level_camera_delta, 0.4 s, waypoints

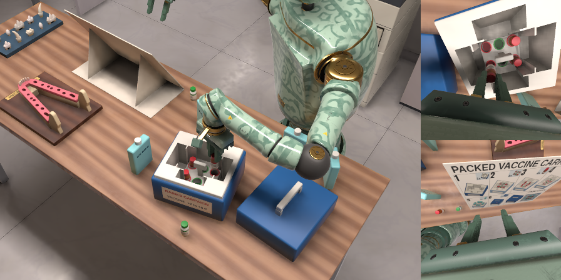R -179 899 1350, -27 96 -8, -84 -19 51, 44. L 15 1075 879, 0 100 0, -66 0 75, 19. Base. Camera 1215, 0 75 66, 100 0 0

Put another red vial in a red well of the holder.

R500500500 L500545500500500500494 B500500500
